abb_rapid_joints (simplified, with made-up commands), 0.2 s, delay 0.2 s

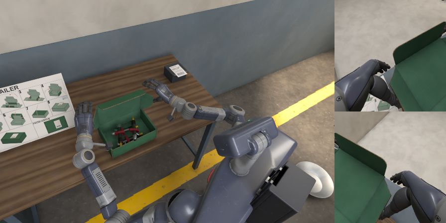R joints 51 67 -80 110 -11 -44 74, 620 -135 213, 85 17 -50, 49 8 87, 96, tips 13 -10 124, 21 102 125, 4 102 125, -13 103 122, -27 100 105. L joints 39 55 -40 77 95 -36 -48, 691 173 213, 69 -52 -50, -41 29 -87, 96, tips 14 9 124, 21 -103 125, 4 -102 125, -13 -102 122, -28 -101 104. Torso joints 425. Base. Camera -4 489 1085, 40 -52 -75, -72 -69 9
T_ROB_R: MoveAbsJ [51.1,67.3,-79.8,110.4,-11.4,-43.8,74.1], v10, fine, tool0;
T_ROB_R: g_MoveTo 96.0;
T_ROB_R: Set_thumb [13.3,-9.8,123.6];
T_ROB_R: Set_index [20.9,102.5,125.3];
T_ROB_R: Set_middle [4.1,102.2,125.5];
T_ROB_R: Set_ring [-12.6,102.8,121.6];
T_ROB_R: Set_little [-27.4,100.1,104.6];
T_ROB_L: MoveAbsJ [38.6,54.8,-39.5,77.0,94.7,-35.8,-47.9], v10, fine, tool0;
T_ROB_L: g_MoveTo 96.0;
T_ROB_L: Set_thumb [14.0,9.5,123.8];
T_ROB_L: Set_index [20.9,-102.5,125.2];
T_ROB_L: Set_middle [3.8,-101.9,125.4];
T_ROB_L: Set_ring [-12.6,-102.3,121.9];
T_ROB_L: Set_little [-27.9,-101.4,103.9];
Set_torso [425.3];
Set_base [0.0,0.0,0.0];

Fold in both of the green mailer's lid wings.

T_ROB_R: MoveAbsJ [43.2,79.2,-74.4,106.5,11.4,-60.6,71.0], v300, fine, tool0;
T_ROB_R: g_MoveTo 95.3;
T_ROB_R: Set_thumb [18.2,-7.8,124.3];
T_ROB_R: Set_index [20.8,102.4,125.3];
T_ROB_R: Set_middle [4.2,102.0,125.4];
T_ROB_R: Set_ring [-12.5,102.4,121.7];
T_ROB_R: Set_little [-27.7,100.7,104.7];
T_ROB_L: MoveAbsJ [40.3,67.1,-49.7,78.5,71.8,-37.8,-10.0], v300, fine, tool0;
T_ROB_L: g_MoveTo 94.9;
T_ROB_L: Set_thumb [18.0,7.6,124.6];
T_ROB_L: Set_index [20.9,-102.6,125.7];
T_ROB_L: Set_middle [3.5,-101.9,125.2];
T_ROB_L: Set_ring [-12.6,-102.5,121.9];
T_ROB_L: Set_little [-27.7,-101.4,104.2];
